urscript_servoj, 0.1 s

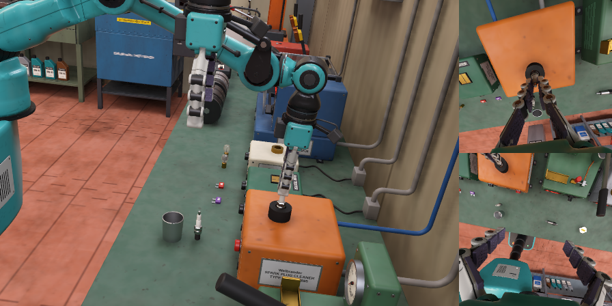R joints -7 19 104 0 90 7, 563 -114 435, 0 0 -100, 0 -100 0, 116. L joints -8 65 111 0 93 8, 739 80 214, -5 0 -100, 0 -100 0, 10. Torso joints 372. Camera 641 -794 693, -3 90 -43, 99 8 10
servoj([-0.1223, 0.3319, 1.8200, -0.0005, 1.5690, 0.1215]) # right
rq_move(0) # right
servoj([-0.1363, 1.1327, 1.9373, 0.0060, 1.6214, 0.1374]) # left
rq_move(232) # left
set_torso([0.372])

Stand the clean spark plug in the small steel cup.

servoj([-0.1224, 0.3307, 1.8200, -0.0005, 1.5687, 0.1216]) # right
servoj([-0.1370, 1.0862, 1.8884, 0.0060, 1.6211, 0.1381]) # left
rq_move(255) # left
